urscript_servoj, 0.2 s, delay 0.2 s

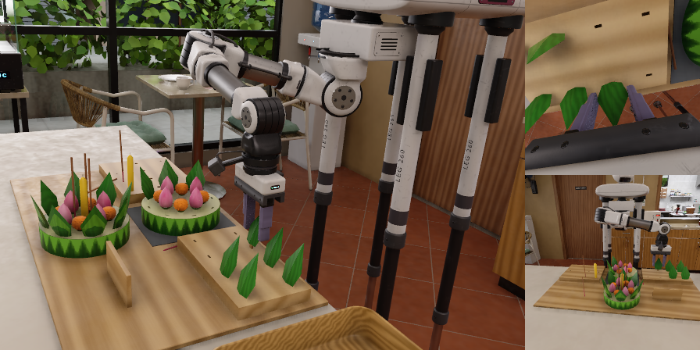R joints 22 105 -96 112 -78 79 89, 619 256 75, -1 -1 -100, -1 -100 1, 48. Torso joints 630. Base. Camera 1108 1036 517, -50 -79 -34, -85 52 6
servoj([0.3785, 1.8329, -1.6752, 1.9572, -1.3534, 1.3848, 1.5561])
rq_move(145)
set_torso([0.630])
set_base([0.000, 0.000, 0.0000])

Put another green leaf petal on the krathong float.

servoj([0.4473, 1.8779, -1.5351, 1.9198, -1.2603, 1.5095, 1.1937])
rq_move(167)
set_base([0.000, 0.000, -0.0001])
